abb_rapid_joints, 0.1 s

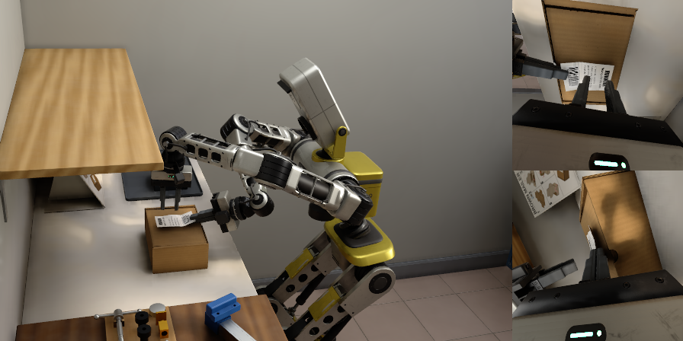R joints 114 -16 -112 91 60 -105 38, 473 60 900, 84 -39 -37, -33 16 -93, 0. L joints 120 8 -114 54 125 -90 -59, 549 63 954, 4 -4 -100, 98 -17 5, 28. Torso joints 238. Base. Camera 784 1537 1779, -28 -86 -43, -96 28 7
T_ROB_R: MoveAbsJ [114.4,-16.4,-112.0,90.9,60.3,-105.0,37.9], vmax, fine, tool0;
T_ROB_R: g_MoveTo 0.2;
T_ROB_L: MoveAbsJ [119.9,8.1,-113.6,53.9,124.5,-90.1,-59.1], vmax, fine, tool0;
T_ROB_L: g_MoveTo 28.2;
Set_torso [238.3];
Set_base [0.0,0.0,0.0];

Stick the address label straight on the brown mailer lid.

T_ROB_R: MoveAbsJ [114.3,-16.4,-111.9,90.8,60.4,-104.8,37.8], vmax, fine, tool0;
T_ROB_R: g_MoveTo 0.0;
T_ROB_L: MoveAbsJ [116.0,1.4,-114.7,46.9,124.1,-89.8,-53.0], vmax, fine, tool0;
T_ROB_L: g_MoveTo 18.3;
Set_base [-0.1,0.0,0.0];
